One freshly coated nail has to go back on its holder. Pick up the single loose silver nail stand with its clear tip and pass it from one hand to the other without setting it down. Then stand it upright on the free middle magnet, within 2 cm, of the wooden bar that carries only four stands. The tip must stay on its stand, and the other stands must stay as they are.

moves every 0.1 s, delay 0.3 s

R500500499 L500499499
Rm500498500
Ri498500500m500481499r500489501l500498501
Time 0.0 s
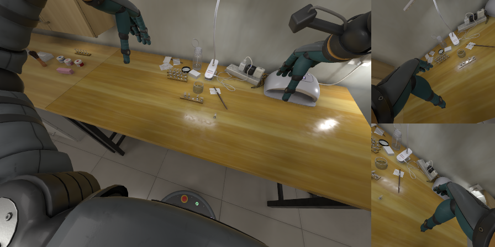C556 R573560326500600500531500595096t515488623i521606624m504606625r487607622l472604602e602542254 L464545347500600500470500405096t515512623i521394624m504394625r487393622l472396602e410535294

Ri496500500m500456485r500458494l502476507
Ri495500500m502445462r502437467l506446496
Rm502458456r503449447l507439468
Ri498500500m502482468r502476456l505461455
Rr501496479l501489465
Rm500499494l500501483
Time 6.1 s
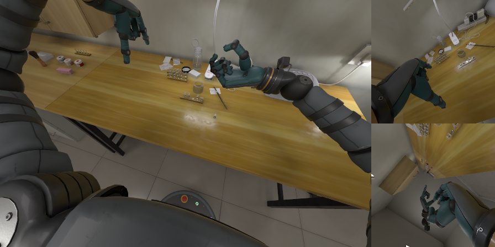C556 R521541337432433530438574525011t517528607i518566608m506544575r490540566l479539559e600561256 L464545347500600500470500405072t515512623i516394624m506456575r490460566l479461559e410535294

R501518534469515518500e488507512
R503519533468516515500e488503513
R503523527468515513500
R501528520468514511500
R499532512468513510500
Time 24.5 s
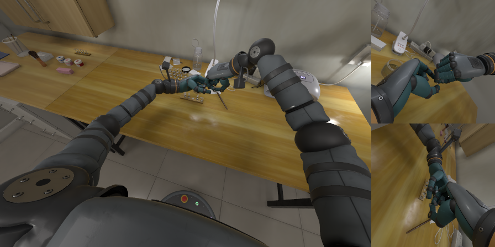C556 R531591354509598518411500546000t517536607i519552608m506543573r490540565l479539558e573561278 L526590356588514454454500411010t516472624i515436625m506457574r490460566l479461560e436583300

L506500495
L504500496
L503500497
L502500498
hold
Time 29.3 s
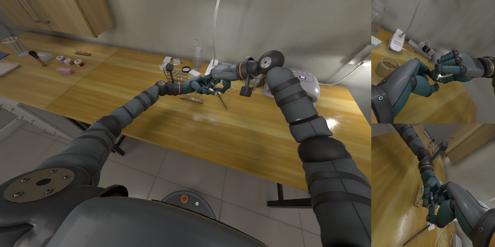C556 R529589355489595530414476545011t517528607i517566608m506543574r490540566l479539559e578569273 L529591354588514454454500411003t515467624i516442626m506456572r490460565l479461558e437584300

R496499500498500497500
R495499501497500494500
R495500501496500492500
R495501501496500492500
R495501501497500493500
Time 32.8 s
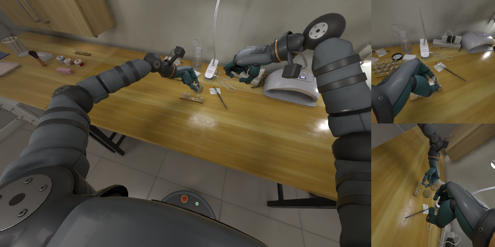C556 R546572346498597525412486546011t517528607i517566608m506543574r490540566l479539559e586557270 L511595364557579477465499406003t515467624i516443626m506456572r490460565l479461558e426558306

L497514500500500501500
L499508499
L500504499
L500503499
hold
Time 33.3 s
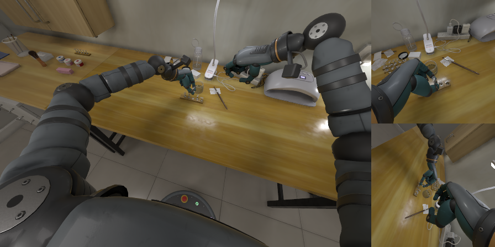C556 R546572346498597525412486546011t517528607i517566608m506543574r490540566l479539559e586557270 L509602366546587484467500406003t515467624i516443626m506456572r490460565l479461558e427558307

L500500498
hold
hold
hold
L501500499501500502500
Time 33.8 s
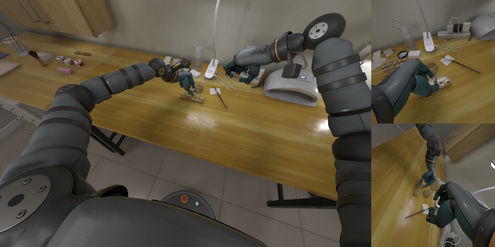C556 R546572346498597525412486546011t517528607i517566608m506543574r490540566l479539559e586557270 L508604366546588484467500406003t515467624i516443626m506456572r490460565l479461558e427559306

L501502499502500505500
L502505499503500507500e508493505
L502507499504500509500e511495506
L501509499503500508500e510501504
L501511498502500505500e507504502
L500510498e504503501
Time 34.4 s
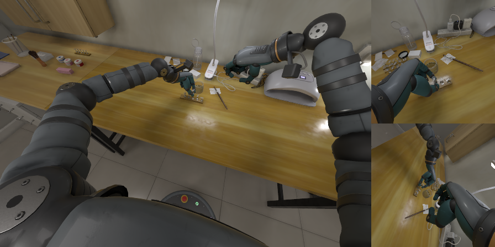C556 R546572346498597525412486546011t517528607i517566608m506543574r490540566l479539559e586557271 L509605367540591486467500406003t515467624i516443626m506456572r490460565l479461558e429557307

L500507499
L500504499
L500503498t501499500
hold
L500501499
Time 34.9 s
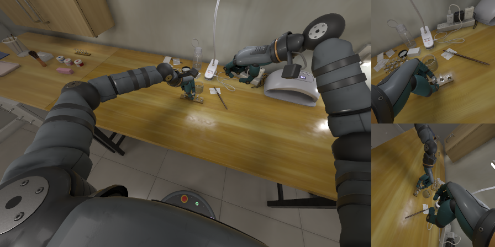C556 R546572346498597525412486546011t517528607i517566608m506543574r490540566l479539559e586557270 L509610367532594489467500406003t515467624i516443626m506456572r490460565l479461558e431558308

L500500499t500498500
hold
Li500502500
Lt500498499
Lt500499499
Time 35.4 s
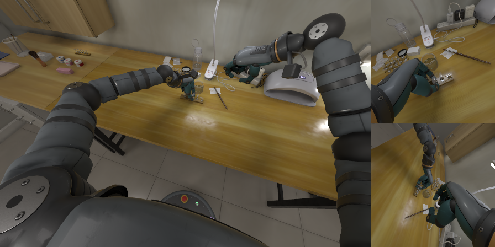C556 R546572346498597525412486546011t517528607i517566608m506543574r490540566l479539559e586557270 L509612367532594489467500406003t516468625i516443625m506456572r490460565l479461558e431558308

Lt500499500i500500499
Lt500501500
Li500498500
Lt500502500i500497500
Lt500503500i499496500
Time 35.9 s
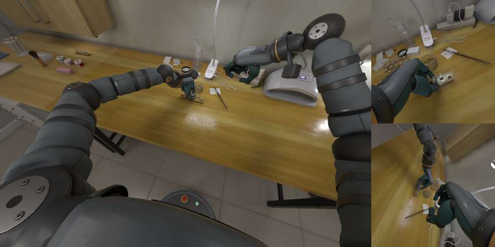C556 R546572346498597525412486546011t517528607i517566608m506543574r490540566l479539559e586557270 L509612367532594489467500406003t516468624i516443626m506457572r490460565l479461558e431558308

Lt500506500i499493500m500500501
Lt500510500i499489500r500500501l500500501
Lt500507500m500500501
Li500494500m500500501
hold
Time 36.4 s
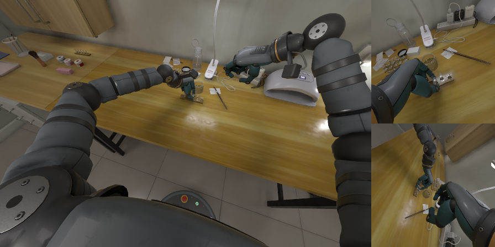C556 R546572346498597525412486546011t517528607i517566608m506543574r490540566l479539559e586557270 L509611367532594489467500406009t515471625i515438625m506456572r490460565l479461558e431558308

Li500499500
L500499498
L500496498
L500492499
L499487499
L498483498
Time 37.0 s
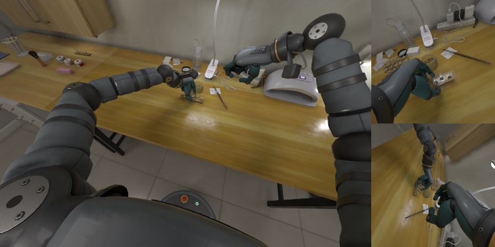C556 R546572346498597525412486546011t517528607i517566608m506543574r490540566l479539559e586557270 L509611367532594489467500406020t515478625i515429625m506456574r490460566l479461559e431558308

L494475495
L490467493
L482465490
L476467487
L477476488
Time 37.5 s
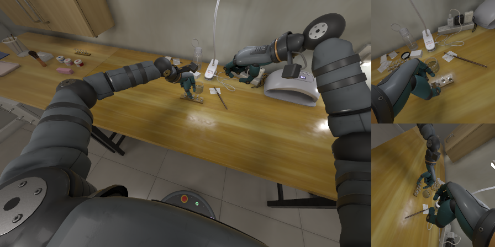C556 R546572346498597525412486546011t517528607i517566608m506543574r490540566l479539559e586557270 L507603366532594489467500406020t515478625i515429625m506456574r490460566l479461559e429555308

L482486491
R500500499 L489493493
L493496495
hold
L499499498
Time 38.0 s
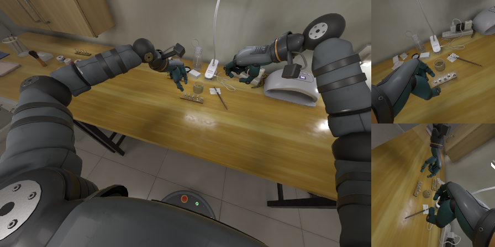C556 R546572346498597525412486546011t517528607i517566608m506543574r490540566l479539559e587557271 L496589361532594489467501406020t515478625i515429625m506456574r490460566l479461559e418550302

hold
hold
hold
hold
hold
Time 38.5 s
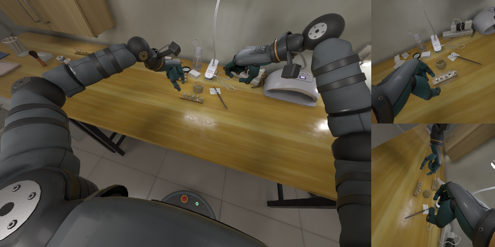C556 R545572347498597525412486546011t517528607i517566608m506543574r490540566l479539559e586557271 L494588360532594489467500406020t515478625i515429625m506456574r490460566l479461559e416549301

hold
hold
hold
hold
hold
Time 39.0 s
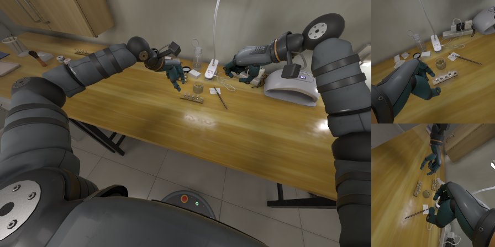C556 R545572347498597525412486546011t517528607i517566608m506543574r490540566l479539559e586557271 L494588360532594489467500406020t515478625i515429625m506456574r490460566l479461559e416549301

done
